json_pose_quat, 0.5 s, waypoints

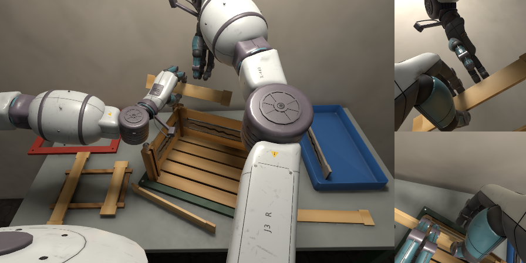R 877 96 302, -56 1 -83, 83 -3 -56, 36, tips 21 30 153, 30 86 155, 6 86 155. L 836 155 259, 81 -1 -58, -58 1 -81, 35, tips 21 -29 153, 30 -83 154, 6 -84 154. Base. Camera 191 -175 764, 65 27 -71, 36 -93 -3
{"right": {"position": [0.877, 0.096, 0.302], "rotation": [0.209, -0.686, -0.665, 0.208], "gripper": 0.036, "thumb": [0.021, 0.030, 0.153], "index": [0.030, 0.086, 0.155], "middle": [0.006, 0.086, 0.155]}, "left": {"position": [0.836, 0.155, 0.259], "rotation": [0.324, -0.623, 0.633, -0.324], "gripper": 0.035, "thumb": [0.021, -0.029, 0.153], "index": [0.030, -0.083, 0.154], "middle": [0.006, -0.084, 0.154]}, "base": [0.000, 0.000, 0.000]}

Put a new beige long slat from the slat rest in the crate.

{"right": {"position": [0.876, 0.107, 0.299], "rotation": [0.216, -0.674, -0.673, 0.213], "gripper": 0.037, "thumb": [0.021, 0.029, 0.153], "index": [0.030, 0.087, 0.154]}, "left": {"position": [0.836, 0.154, 0.258], "rotation": [0.326, -0.624, 0.633, -0.324], "gripper": 0.021, "thumb": [0.023, -0.046, 0.149], "index": [0.030, -0.072, 0.152], "middle": [0.006, -0.077, 0.153]}, "base": [0.001, 0.000, 0.000]}
